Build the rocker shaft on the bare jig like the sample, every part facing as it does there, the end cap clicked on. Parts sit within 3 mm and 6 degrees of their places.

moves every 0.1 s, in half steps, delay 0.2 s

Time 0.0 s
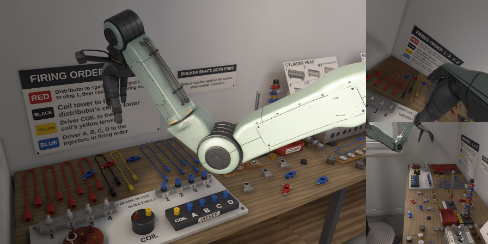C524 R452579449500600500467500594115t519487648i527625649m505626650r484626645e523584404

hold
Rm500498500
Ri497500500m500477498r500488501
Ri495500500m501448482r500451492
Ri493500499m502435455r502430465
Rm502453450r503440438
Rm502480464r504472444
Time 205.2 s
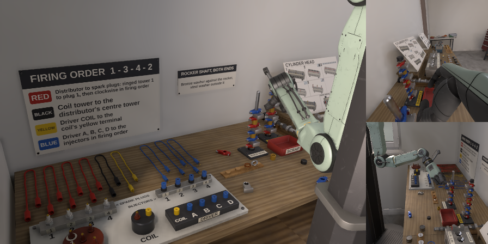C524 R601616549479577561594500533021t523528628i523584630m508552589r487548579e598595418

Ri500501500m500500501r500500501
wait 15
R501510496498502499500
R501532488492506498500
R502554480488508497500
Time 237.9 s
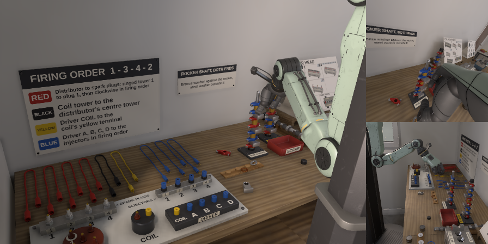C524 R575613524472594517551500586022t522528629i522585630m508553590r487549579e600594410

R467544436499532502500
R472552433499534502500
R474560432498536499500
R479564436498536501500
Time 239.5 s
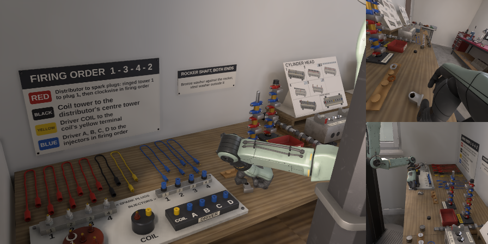C524 R564662478496594535599499512022t522528629i522585630m508553590r487549579e611594410

hold
hold
R496514513
R494530527499502502500
R495538532
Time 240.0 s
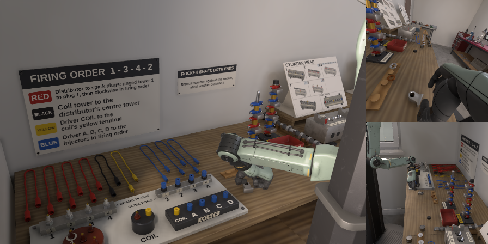C524 R564662478496594534599500512022t522528629i522585630m508553590r487549579e609594410

R496538528500502500500t500501500i500498500
R496534520t500505500i501495500
R499526512500502500500
R498514506i501495500
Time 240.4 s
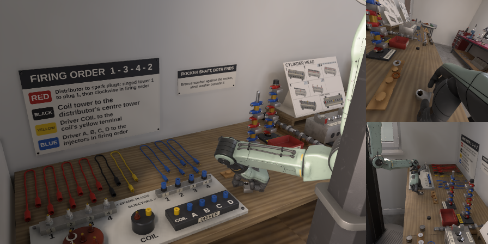C524 R563671484496594534599500511021t522528629i523583630m508553590r487549579e604594413

Ri500495500
R500500500t500501500i500495500
Rt500502500i500495500
Rt500503500i500498500
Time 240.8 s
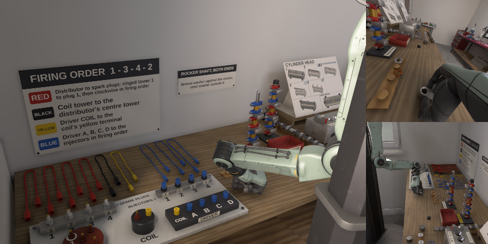C524 R563673485496594534599500510013t522533629i523577630m508553590r487549579e602594413

Rt500500499i500499499
Rt501503498i501497498m500500497r500500498
Rt500506497i501493497m500499496r500500496
R500496500t501507497
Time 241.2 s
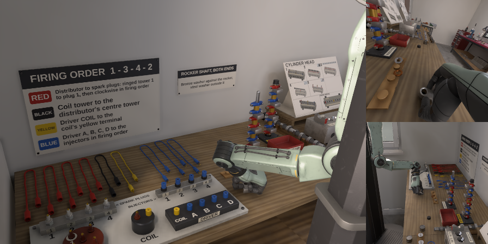C524 R563673485496594534599500510011t522534629i524575631m508553590r487549579e602594413

R501474502t500507498i501492498m500500496r500500497
R504450509500498500500i501492497m500500496r500500497
R508434523500496500500m500500496r500500497
R513428541500494500500m500500496r500501497
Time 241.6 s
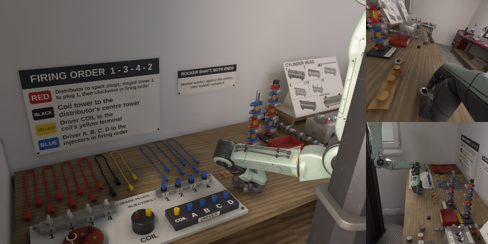C524 R563669486496594534599500510009t522535628i524574631m508552584r487549575e604594412

R517424555501492498500m500500496r500501497
R519424564502490499500
R518426566502490501500m500500497r500501497
R518426566502490499500
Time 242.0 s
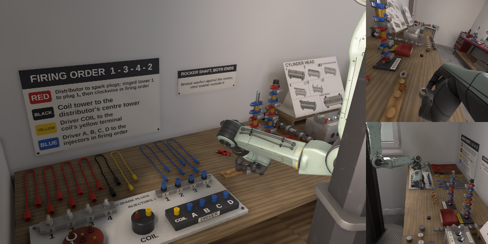C524 R566653496494594533599500516009t522535629i524574631m508552579r487550571e604594411

R518424566502490499500m500501498r500501498
R518424566502490499500
R520426566502488499500
R521426564501488498500
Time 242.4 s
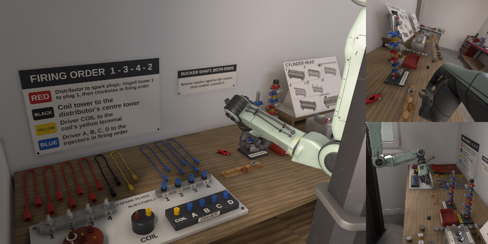C524 R570637510491594533597501524009t522535629i524574631m508553577r487551568e599595415

R520424566501490498500
R518426566502492501500
R520428568502490501500
R522430569502490499500
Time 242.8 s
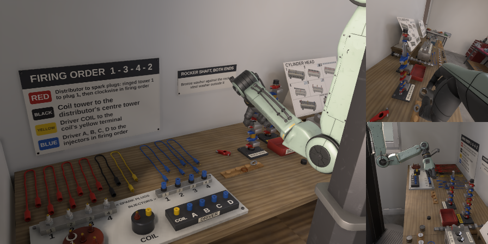C524 R574620525489594532595501532009t522535629i524574631m508553576r487551568e594594424

R522434573502490499500
R524438574501490498500
R523444571500490500500
R522454567502490501500
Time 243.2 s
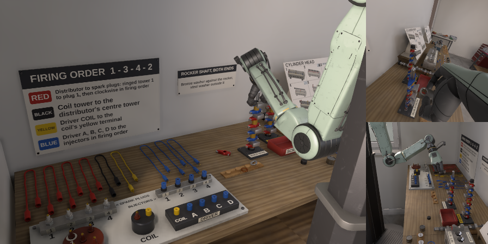C524 R579605541486594531592500540009t522535629i524574631m508553576r487551568e589592439

R518470551
R511482532502496499500
R504492516
R501498504500500500500
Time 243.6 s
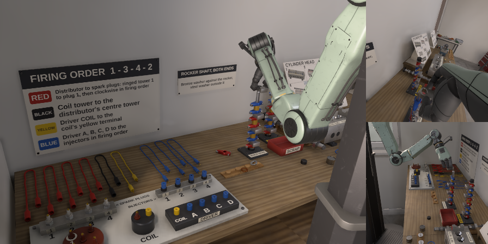C524 R583596554484594530589501545009t522535629i524574631m508553576r487551568e588589449

hold
hold
hold
R501512498502502501500
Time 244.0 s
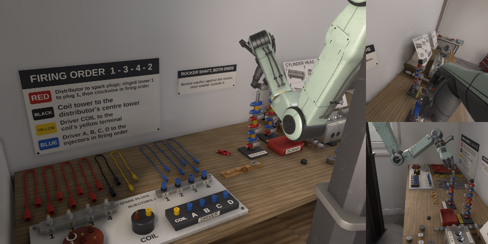C524 R584596555484594530589500546009t522535629i524574631m508553576r487551568e588588450

R499526496502504501500
R499530496
R500528500
R500534500
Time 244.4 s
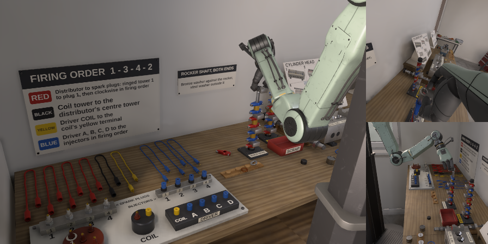C524 R583600554484594531590500544009t522535629i524574631m508553576r487551568e589589447

R501542498t500504498i501494497m500501499r500501499
R499544498t500502499i500498499m500500499r500500499
R501542498t499500500i500501500m500499500r500499500
R501522496t499499500m500499501r500499501
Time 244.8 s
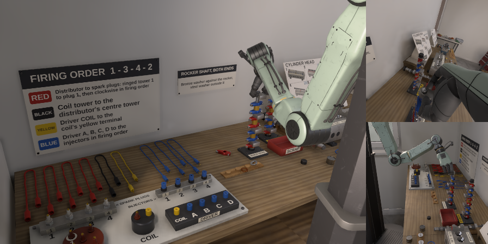C524 R583609555484594531590500544010t523535629i524575631m508554576r486551568e589590444

R501506498t500498500r500500501
Rt500498500i500501500
Rt500497500i500503500
Rt500492501i499509499m500500504r500499503
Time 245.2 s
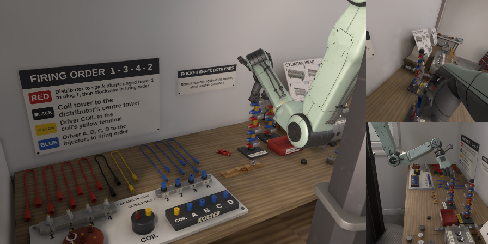C524 R583612555484594531590500544012t523533629i524576631m508553577r487551568e590591443

Rt500494500m500500507r500499506
Rt500497500i499505500m500499508r500499506
Rt500501499m500500507r500499507
R501496498m500500506r500499505
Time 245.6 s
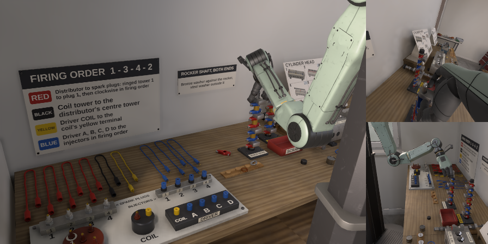C524 R583612555484594531590500544023t523527629i523585630m508552583r487550574e590591443

R504478493r500499504
R506462485
R513464468
R519482449
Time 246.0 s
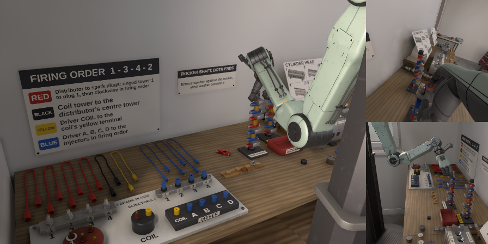C524 R584607553484594531590500544022t522528629i522585631m508552589r487548579e590591443

R511512441501498498500
R494540442
R473564448500496500500
R457580456500494500500
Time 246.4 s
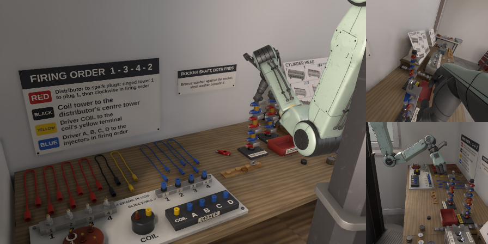C524 R586609541485594532589499545022t523528629i522585631m508552589r487548579e593593431

R447588461500492500500
R443586467499492502500
R442584471499490502500
R440584476498490501500
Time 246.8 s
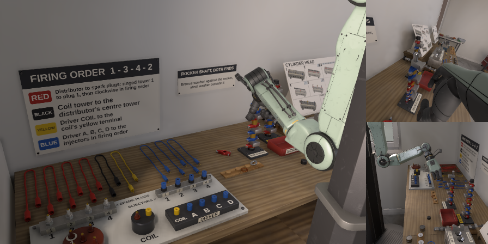C524 R575627532483594531587499549022t523528629i522585631m508552589r487548579e596594420

R441586489498488499500
R441584508500486500500
R447582530499486502500
R453574553499484502500
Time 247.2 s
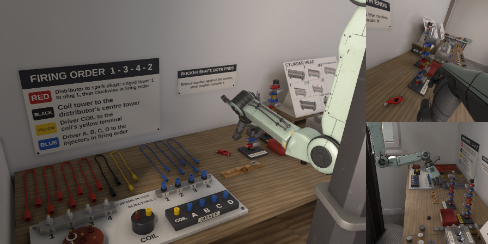C524 R562646530481594529582499557022t523528629i522585631m508552589r487548579e596594420

R463562568499484502500
R476548574499486502500
R486530561502490501500
R494516542502494501500
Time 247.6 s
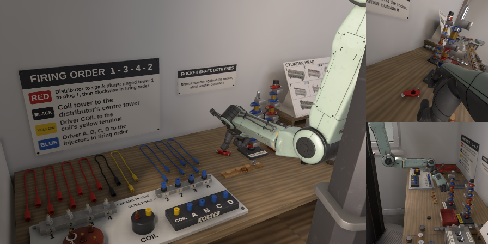C524 R553661543477594526575500566022t523528629i522585631m508552589r487548579e589593432

R498506520
hold
hold
R501498502
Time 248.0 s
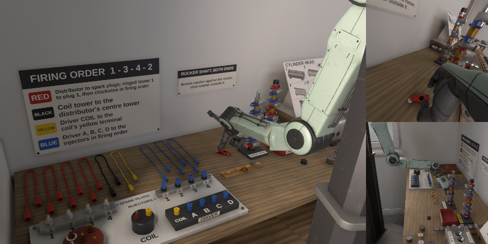C524 R552663548477594525573500568022t523528629i522585631m508552589r487548579e587592437

hold
hold
hold
R497516503500502500500
R493532508
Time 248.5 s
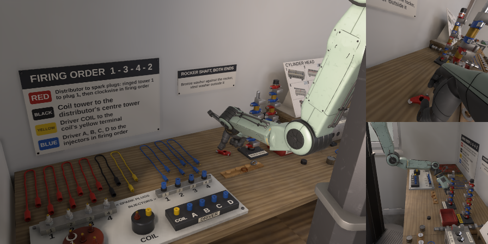C524 R552663548477594526573500568022t523528629i522585631m508552589r487548579e587592437

R491538510500504500500
R494538507t500501500i501498500
R496532505500502500500t500505500i501495500
R498524501i501495500
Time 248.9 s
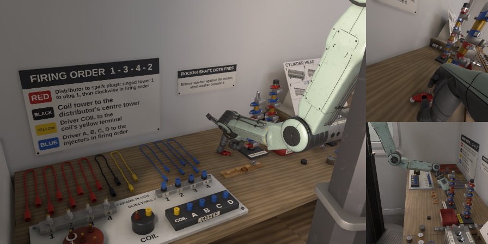C524 R551670550477594526575500566022t523528629i522585631m508552589r487548579e584590442

R498512499i500495500
Ri500495500
Rt499501500i500495500
Rt500502500i501495500
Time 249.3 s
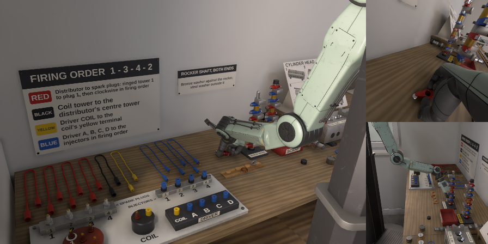C524 R550674551477594526575500566014t523533629i523579631m508552589r487548579e582590443

Rt500503500i501495500
Rt500504500i501495500
Rt500501499i500498499
Rt500503498i500496497m500500498r500500498
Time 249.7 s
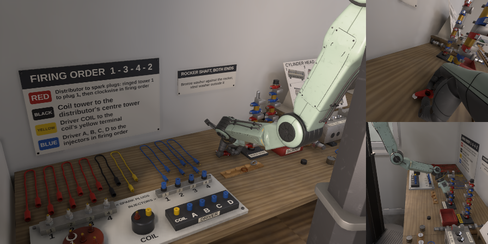C524 R550674551477594526575500566009t522535629i524574631m508552589r487548579e582590443

R500496500t501506497i501494496m500500496r500500496
R500474500
R500448500t500507498i501492497m500500496r500500496
R496426501500494500500m500500496r500500497
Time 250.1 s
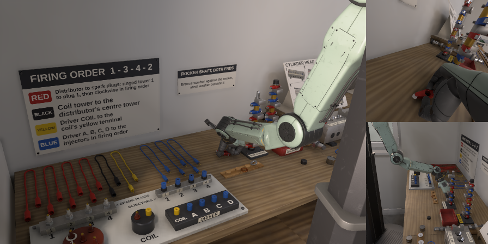C524 R550673550477594526575500566008t523536628i524573631m508552586r487548576e583590442

R492412498500490500500m500500496r500500497
R490404497500488500500m500500496r500501497
R490402497500486500500
R488398499500484500500t501507497m500500496r500501497
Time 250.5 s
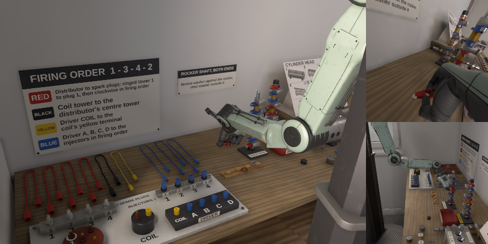C524 R549656550476594525572500569008t522536629i524573631m508553581r487548573e586592437

R488398499498484499500
R490398497498484499500m500501497r500501497
R494398500500482500500
R503398503500478500500
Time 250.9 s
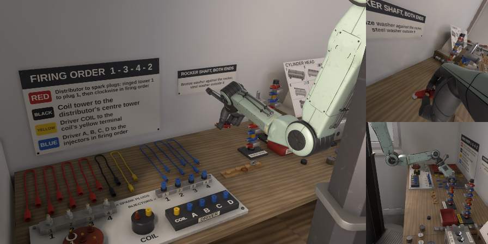C524 R546634549474594522564500577008t523536629i524573631m508553577r487550569e587592436

R515402504500476500500r500501499
R533410510500470500500
R549422512500466500500
R562438516500464500500
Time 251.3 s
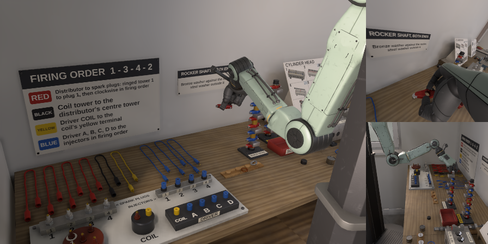C524 R548612549470594517549500587008t523536629i524573631m508554576r487551567e588591439

R570456518500464500500
R577470521500466500500
R581480522500466500500
R580488519500468500500
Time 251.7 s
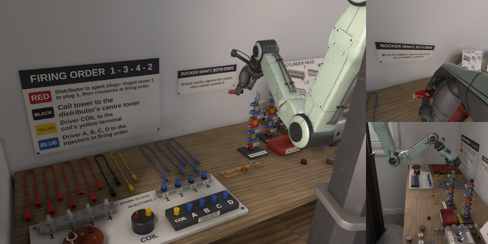C524 R562599553467594509523499597008t523536629i524573631m508554576r487551567e593590445

R574492518500470500500
R557496512500478500500
R535498508500486500500
R515498504
